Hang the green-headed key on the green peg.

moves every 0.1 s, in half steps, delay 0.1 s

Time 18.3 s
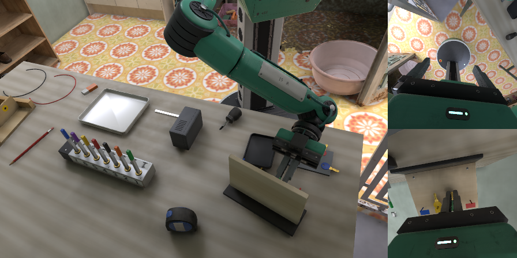C548 R529645328442524422580500441005e488580396 L595589442499600500401499484110e684556437

hold
R499498502500500500518
hold
hold
R501498502
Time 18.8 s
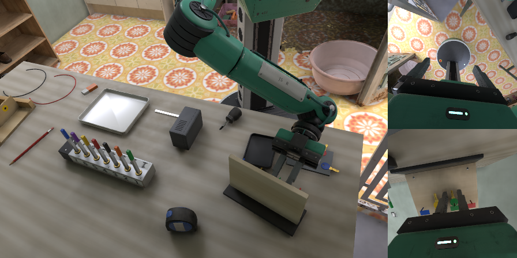C548 R529645328442524422580500441023e488580396 L595589442499600500401499484110e684556437

R507496511
R519490526e516494498
R532480543
R545468560
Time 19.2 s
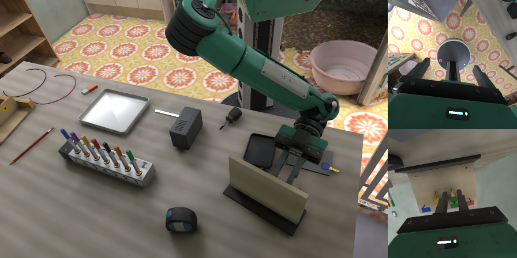C548 R533643333442524422581500441023e490578395 L595589442499600500401499484110e684556437

R546462564
R541458553
R526466536
hold
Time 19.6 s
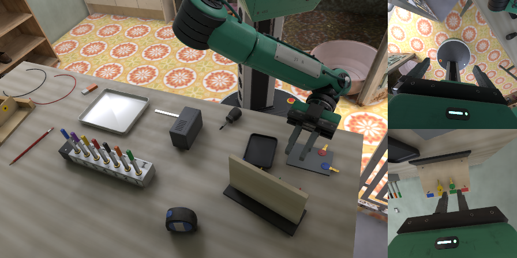C548 R541635344443524422581500441023e494575395 L595589442499600500401499484110e684556437

R501496504
hold
hold
hold
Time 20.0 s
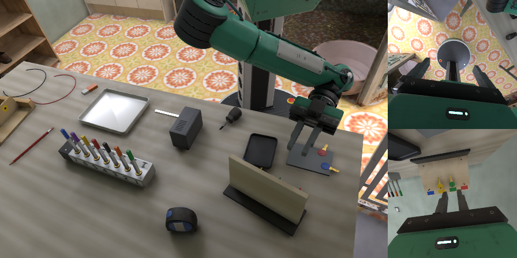C548 R542635345442524422581500441023e494575395 L595589442499600500401499484110e684556437

hold
hold
hold
hold
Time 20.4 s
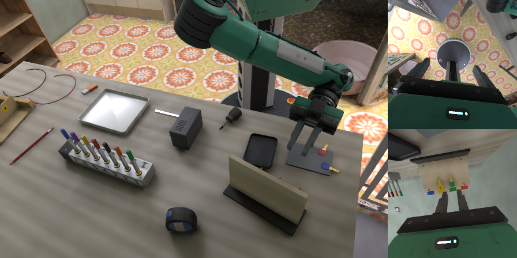C548 R542635345442524422581500441023e494575395 L595589442499600500401499484110e684556437

hold
hold
hold
hold
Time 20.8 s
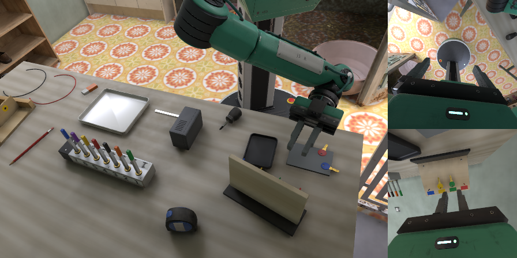C548 R542635345442524422581500441023e494575395 L595589442499600500401499484110e684556437

done
